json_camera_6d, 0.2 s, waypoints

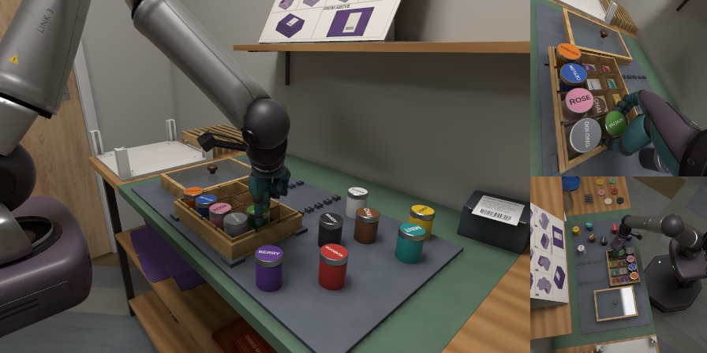R -8 75 682, -2 94 34, 9 -34 94, 47, tips 16 14 124, 24 77 125, 7 75 125, -10 43 56, -22 42 51. Base. Camera 394, -1 -93 -37
{"arm": {"position": [-0.008, 0.075, 0.682], "rotation": [-0.995, -0.051, 0.081, 0.093, -0.336, 0.937], "gripper": 0.047, "thumb": [0.016, 0.014, 0.124], "index": [0.024, 0.077, 0.125], "middle": [0.007, 0.075, 0.125], "ring": [-0.010, 0.043, 0.056], "little": [-0.022, 0.042, 0.051]}, "base": [0.000, 0.000, 0.000]}

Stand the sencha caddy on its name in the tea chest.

{"arm": {"position": [-0.008, 0.075, 0.682], "rotation": [-0.995, -0.051, 0.081, 0.094, -0.336, 0.937], "gripper": 0.070, "thumb": [0.015, 0.005, 0.124], "index": [0.024, 0.089, 0.125], "middle": [0.007, 0.089, 0.125], "ring": [-0.010, 0.041, 0.062], "little": [-0.021, 0.040, 0.056]}, "base": [0.000, 0.000, 0.000]}
